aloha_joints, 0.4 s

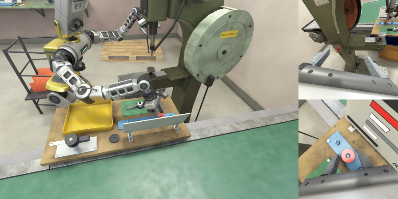R joints 75 43 -51 58 -124 82 19, 645 -415 834, 45 -9 -89, -21 -98 0, 56. L joints 71 50 -25 92 -96 79 -36, 563 257 1062, 68 -56 -48, -73 -54 -42, 110. Torso joints 237. Base. Camera 597 -983 1426, -2 76 -65, 100 6 4
[1.247, 0.864, -0.431, 1.606, -1.675, 1.382, -0.629, 1.00, 1.307, 0.747, -0.891, 1.010, -2.166, 1.422, 0.326, 0.51, 0.237, 0.000, 0.000, 0.000]

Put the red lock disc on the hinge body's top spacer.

[1.247, 0.864, -0.432, 1.606, -1.676, 1.382, -0.629, 1.00, 1.309, 0.745, -0.891, 1.004, -2.166, 1.421, 0.322, 0.31, 0.237, 0.000, 0.000, 0.000]
